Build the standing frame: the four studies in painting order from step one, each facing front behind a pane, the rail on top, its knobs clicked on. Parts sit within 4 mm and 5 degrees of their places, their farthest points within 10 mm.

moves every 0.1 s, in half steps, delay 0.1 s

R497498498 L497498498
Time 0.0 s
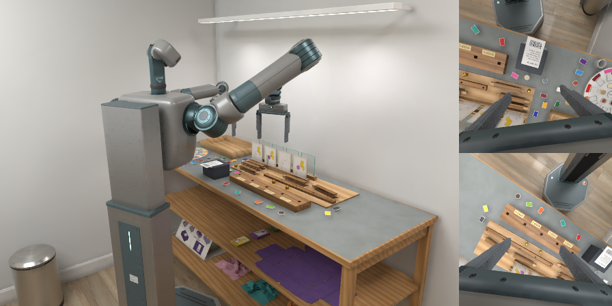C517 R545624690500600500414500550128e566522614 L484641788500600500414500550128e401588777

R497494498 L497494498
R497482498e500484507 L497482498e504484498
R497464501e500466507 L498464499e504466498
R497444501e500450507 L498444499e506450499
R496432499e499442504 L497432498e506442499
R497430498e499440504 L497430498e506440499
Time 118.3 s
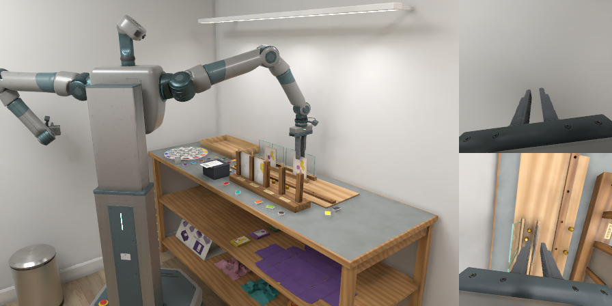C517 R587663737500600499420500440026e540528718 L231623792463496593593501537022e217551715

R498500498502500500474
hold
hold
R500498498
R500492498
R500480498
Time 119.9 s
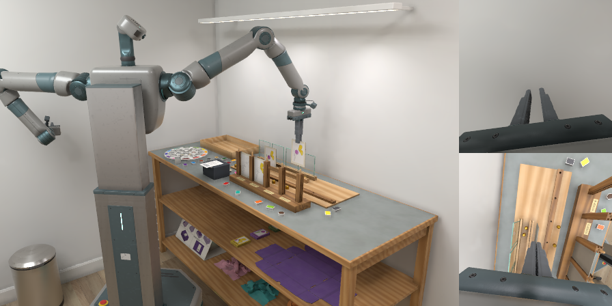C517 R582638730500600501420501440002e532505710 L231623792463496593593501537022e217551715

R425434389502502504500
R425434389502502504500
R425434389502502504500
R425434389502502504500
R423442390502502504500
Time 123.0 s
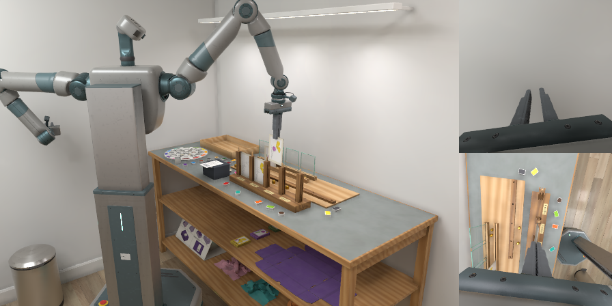C517 R550622688497600505418500443002e514479678 L231623792463496593593501537022e217551715

R502508494
R500510496
R498510500498500498500
R496510504496500498500
R496508504496500496500
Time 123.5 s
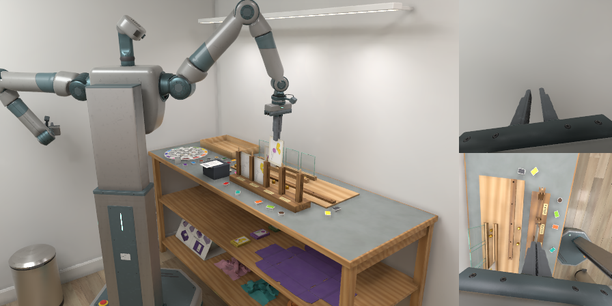C517 R550624688497600505418500443002e516480678 L231623792463496593593501537022e217551715

hold
hold
hold
R500500498500500500500
hold
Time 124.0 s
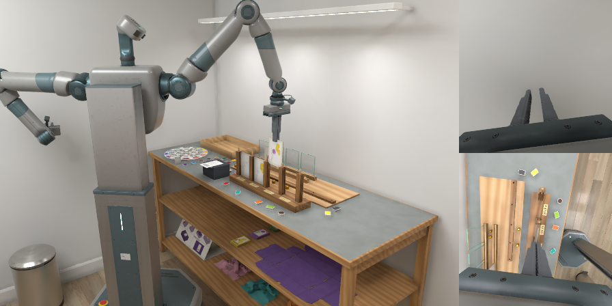C517 R549625688499600503418500443002e516480681 L231623792463496593593501537022e217551715

hold
R498508502498500500500
R496520504496500498500
R496538504
R498556502496500498500
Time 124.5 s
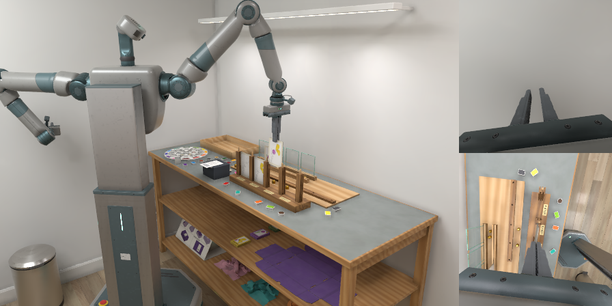C517 R549626689499600502418500443002e517481682 L231623792463496593593501537022e217551715

R498574502
R500588500
R500596498
R500598498
R498592498
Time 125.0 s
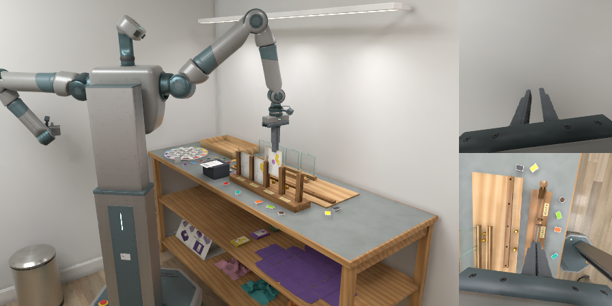C517 R549640689499600500418499443002e526491687 L231623792463496593593501537022e217551715

R498580498
R498562498
R498542498
R498524498
R500512498500500500524
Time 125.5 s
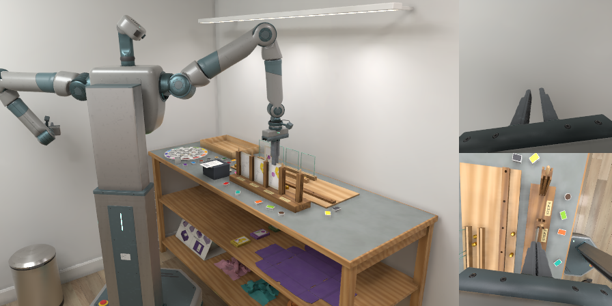C517 R549655689500600500418500443002e535504688 L231623792463496593593501537022e217551715

hold
R500500498
hold
R498494498
R498476500
R500456504
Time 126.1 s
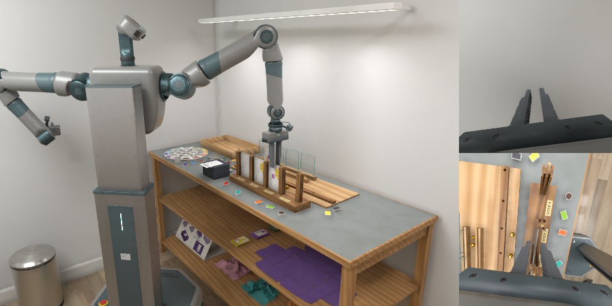C517 R549657689500600500418500443026e536506689 L231623792463496593593501537022e217551715

R501448518500492500500
R501454532500482500500
R500472546500468500500
R502488554500458500500
R503498558500452500500
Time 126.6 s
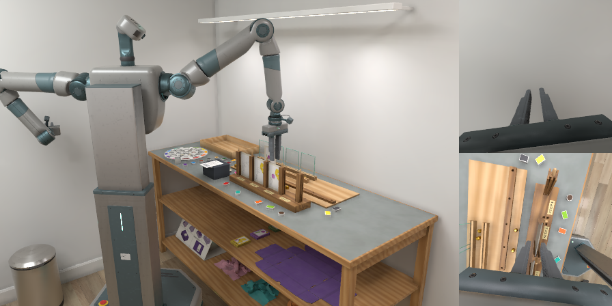C517 R549649693500600499423500437026e531499692 L230623792463496593593501537022e217551715

R503502560500448500500
R501502558502448500500
R501502558502446500500
R501502556502446500500
R504504554500446500500
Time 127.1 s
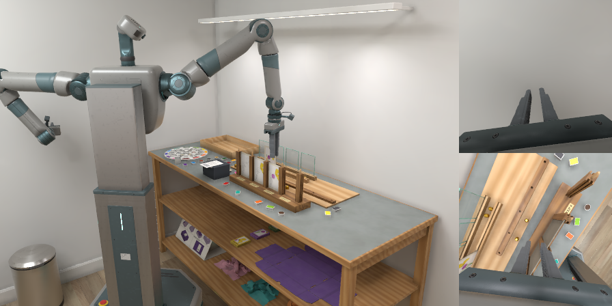C517 R549649705500600500448500414026e531499700 L231623792463496593593501537022e217551715

R502504552500448500500
R502504550500448500500
R502502548500448502500
R502502548500448500500
R502502548502448500500
